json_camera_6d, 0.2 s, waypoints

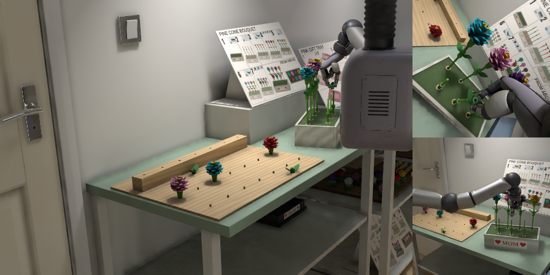R 447 -188 1894, 21 96 20, -89 11 43, 1, tips 14 30 104, 14 48 106, 5 38 52, -8 37 47. Base. Camera 1311, -5 -96 -27
{"arm": {"position": [0.447, -0.188, 1.894], "rotation": [-0.394, 0.274, -0.878, -0.894, 0.106, 0.434], "gripper": 0.001, "thumb": [0.014, 0.030, 0.104], "index": [0.014, 0.048, 0.106], "middle": [0.005, 0.038, 0.052], "ring": [-0.008, 0.037, 0.047]}, "base": [0.000, 0.000, 0.000]}

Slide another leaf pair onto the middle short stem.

{"arm": {"position": [0.445, -0.181, 1.898], "rotation": [-0.395, 0.274, -0.877, -0.895, 0.102, 0.435], "gripper": 0.000, "thumb": [0.014, 0.039, 0.101], "index": [0.015, 0.038, 0.103], "middle": [0.005, 0.038, 0.052], "ring": [-0.008, 0.037, 0.047]}, "base": [0.000, 0.000, 0.000]}
